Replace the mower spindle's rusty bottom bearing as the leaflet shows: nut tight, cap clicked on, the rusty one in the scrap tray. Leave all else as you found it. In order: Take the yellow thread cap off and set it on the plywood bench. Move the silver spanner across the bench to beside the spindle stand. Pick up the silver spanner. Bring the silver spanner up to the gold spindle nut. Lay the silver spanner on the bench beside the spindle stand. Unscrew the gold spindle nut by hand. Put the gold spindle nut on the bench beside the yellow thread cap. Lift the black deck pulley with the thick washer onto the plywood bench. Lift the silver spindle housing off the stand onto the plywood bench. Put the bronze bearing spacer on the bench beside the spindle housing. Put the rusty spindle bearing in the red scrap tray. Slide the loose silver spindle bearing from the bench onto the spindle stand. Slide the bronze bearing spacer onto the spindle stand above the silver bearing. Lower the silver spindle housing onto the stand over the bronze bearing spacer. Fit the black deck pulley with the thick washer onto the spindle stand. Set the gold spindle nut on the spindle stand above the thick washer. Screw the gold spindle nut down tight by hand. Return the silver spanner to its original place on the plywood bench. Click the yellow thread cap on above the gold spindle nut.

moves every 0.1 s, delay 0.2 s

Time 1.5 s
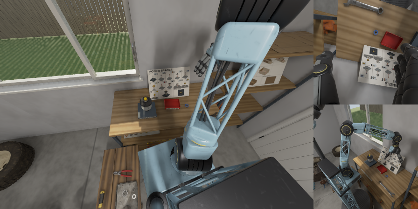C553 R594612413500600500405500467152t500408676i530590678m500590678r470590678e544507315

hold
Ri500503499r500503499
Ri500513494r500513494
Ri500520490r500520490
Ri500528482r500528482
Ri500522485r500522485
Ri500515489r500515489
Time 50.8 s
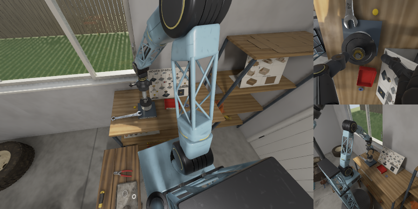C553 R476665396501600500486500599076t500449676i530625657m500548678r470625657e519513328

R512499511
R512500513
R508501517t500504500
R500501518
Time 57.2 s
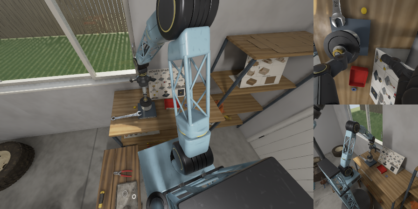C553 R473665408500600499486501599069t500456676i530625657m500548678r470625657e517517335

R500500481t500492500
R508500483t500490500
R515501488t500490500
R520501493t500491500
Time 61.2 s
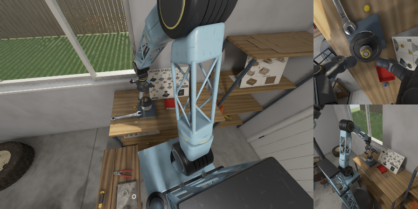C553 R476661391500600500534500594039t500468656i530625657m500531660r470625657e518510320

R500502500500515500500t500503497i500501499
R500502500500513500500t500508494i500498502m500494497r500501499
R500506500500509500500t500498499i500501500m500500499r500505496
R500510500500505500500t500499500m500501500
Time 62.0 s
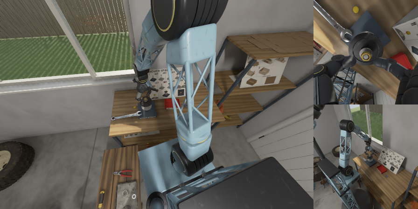C553 R477665391500600499563500578037t500467658i530625657m500528659r470623659e514512322

Rr500504496
hold
Rt500502500m500499500r500503497
Rt500505500m500495500
Rt500505500
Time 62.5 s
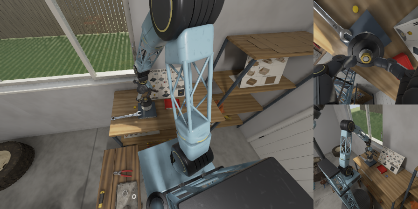C553 R477667391500600499563500578036t500469658i530624657m500528660r470622659e514512323

Rt500504500m500496500
Rt500503500m500496500
Rt500503500m500496501
Rt500503500m500496501
Rt500504499m500495500
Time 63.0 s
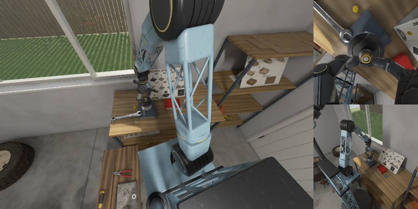C553 R477667391500600499563500578026t500474658i530624657m500523660r470621660e514512323

Rt500504500m500495500
Rt500504500m500495500
Rt500504500m500500499
Rt500499500m500498499
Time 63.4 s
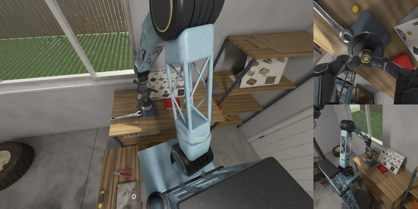C553 R477667391500600499563500578017t500478658i530624657m500518661r470621660e514512323

Rt500501498i500499501m500495497r500503497
Rt500502498i500494506m500491496r500499500
R500500500500499500500t500504497i500493506m500489495r500495504
R500499500500493500500i500492506r500493505
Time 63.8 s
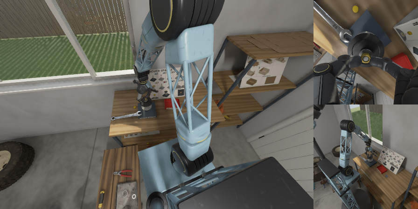C553 R477667391500600499563500578016t500479658i530624657m500518661r470620661e514512323

R500499499500487500500t500505497i500492506r500495504
R500499499500484500500i500492506r500497502
R499499499500483500500i500492505r500499500
R499499499500483500500i500492505r500499501
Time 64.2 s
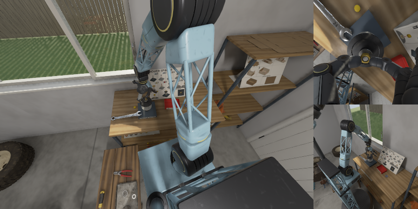C553 R477667391500600499553500585016t500479658i530615665m500518661r470609669e515512324

R500499499500483500500i500492505r500496502
R500499499500483500500i500492505r500494503
R500499499500483500500i500492505r500496502
R499498500500484500500i500494503r500495503
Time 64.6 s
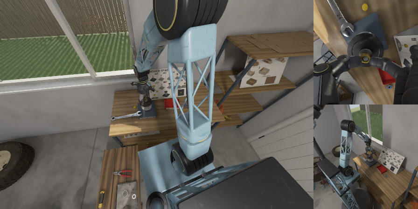C553 R477667391501600500530500595016t500479658i530605671m500518661r470607671e516512324

R499498500500484500500r500494503
R500499499500483500500
R500499499500484500500i500498501r500497501
R500499500499490500500i500497501r500497501
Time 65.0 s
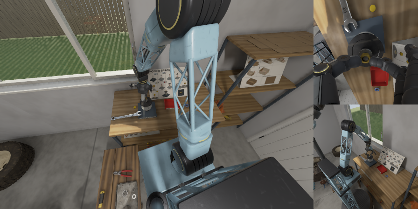C553 R477666391501600500510500599016t500479658i530598675m500518661r470601674e517512325

hold
hold
R500492499
R498485500501500500500
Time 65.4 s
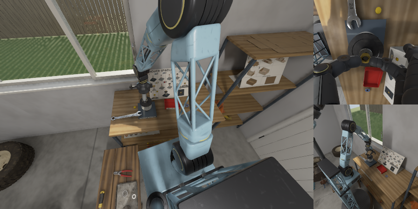C553 R477666391501600499495501600016t500479658i530595676m500518661r470596676e519512325

R488486502501499500500
R476495505501499500500
R462509509501498500500
R454518509501497500500
